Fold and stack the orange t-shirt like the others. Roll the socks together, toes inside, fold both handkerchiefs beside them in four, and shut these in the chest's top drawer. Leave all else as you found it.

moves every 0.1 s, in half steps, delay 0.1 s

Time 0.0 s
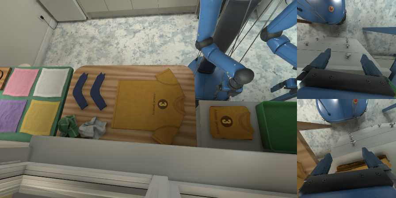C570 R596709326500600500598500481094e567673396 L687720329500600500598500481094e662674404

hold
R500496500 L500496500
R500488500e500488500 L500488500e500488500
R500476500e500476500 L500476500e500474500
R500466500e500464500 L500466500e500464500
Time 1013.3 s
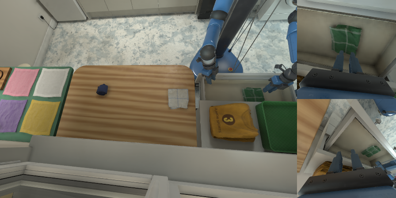C570 R582709348531590469570500571029e593668440 L673728334488598484599510487021e699666421

L491490500501500497506
L484482499501498497500
L476474501502498495514
L467468501502498495500
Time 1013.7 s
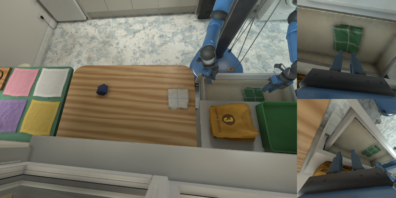C570 R582709348531590469570500571029e593668440 L671726334490598484599509488034e699666421

L462462501502496495508
L462460501501496493500
L464462500503498492505
L466466499504498494500
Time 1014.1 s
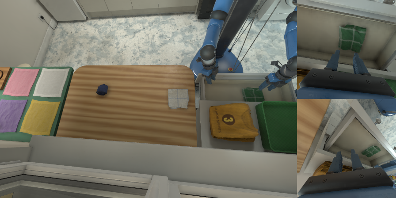C570 R582709348531590469570500571029e593668440 L663718335495599485599503490048e695665418

L472470499502498495500
L482480500501498497500
L489486501
hold
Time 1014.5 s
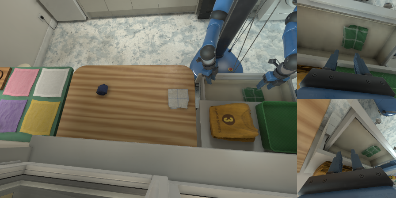C570 R581709348531590469570500571029e593668440 L657712334499599486600500492048e692664415

L498498501500500500503
hold
hold
hold
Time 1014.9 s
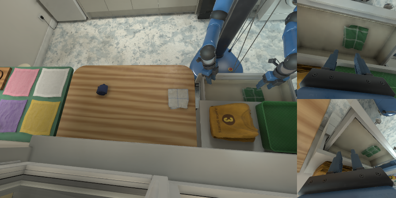C570 R582709348531590469570500571029e593668440 L657711335499599486600500492051e691664415

hold
B500498500
B501494500
B501487500
B502479500
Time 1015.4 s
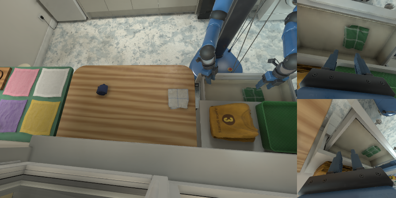C570 R580709348531590469570501571029e592668440 L656711335498599486600501492051e690664414

B502472500
B503466500
B503460500
B504454501
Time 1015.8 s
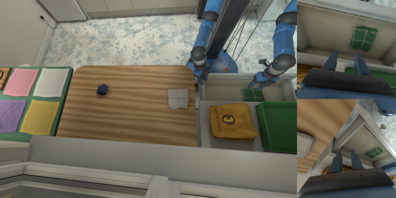C570 R567709348531590469570500571029e580668440 L642711334498599486600500492051e679664414

B504450501
B504447500
B505443500
B505440500
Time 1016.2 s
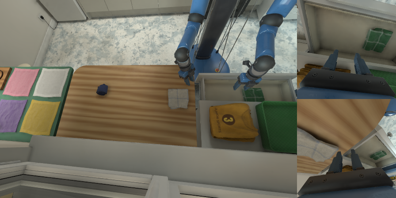C570 R544709348531590469570500571029e559668440 L620711334498599486600500492051e657664414

B505438501
B505437501
B505437500
B505437500
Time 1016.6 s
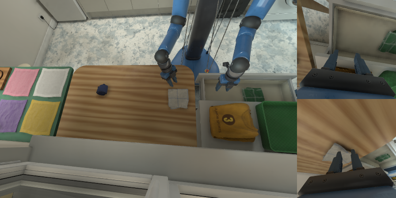C570 R517709348531590469570500571029e531668439 L592711334499599486600500493051e630664414

B505439500
B505440501
B505443500
B504447500
